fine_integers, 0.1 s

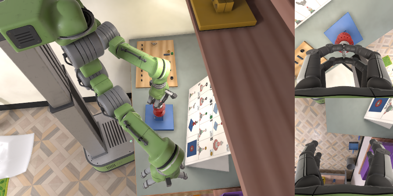R 192 -623 262, 0 0 -100, 98 -18 0, 126, tips 18 -74 147, 18 74 147, -18 74 147, -18 -74 147. L 324 -278 174, 0 0 -100, -87 -49 0, 1, tips 18 8 130, 18 -9 130, -18 -6 130, -18 7 130. Base. Camera 110 -768 1062, 16 51 -85, 92 -38 -5
19183,-62281,26221,-24142,-20036,14,12610,1842,-7384,14667,1842,7366,14673,-1842,7367,14672,-1842,-7367,14673,32430,-27829,17376,-27080,15855,35,78,1806,794,13012,1842,-885,13043,-1842,-614,12981,-1842,705,12986,0,0,0

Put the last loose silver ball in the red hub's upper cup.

19168,-62246,26234,-24151,-20039,12,12610,1842,-7381,14669,1842,7362,14674,-1843,7362,14674,-1842,-7362,14674,32322,-27490,15367,-25823,17827,59,0,1806,694,13012,1842,-613,12867,-1842,-478,12893,-1842,581,12859,6,1,2
